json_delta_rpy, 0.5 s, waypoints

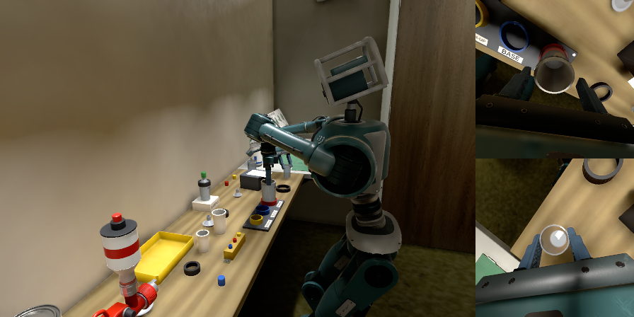R 339 -553 74, -36 35 -87, 71 71 -1, 43. L 363 -173 131, 0 -1 -100, 26 -96 1, 79. Base. Camera 66 1090 606, 32 -91 -28, -95 -32 -5

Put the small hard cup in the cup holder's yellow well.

{"right": {"position": {"x": 2.8, "y": 23.5, "z": 83.1}, "rotation": {"roll": -6.7, "pitch": -1.5, "yaw": -12.7}, "grip": 0.37}, "left": {"position": {"x": 10.5, "y": 39.6, "z": 34.5}, "rotation": {"roll": 0.2, "pitch": -0.6, "yaw": 0.7}}, "base": {"forward": -0.1, "left": 0.1, "turn_left": 0.0}}
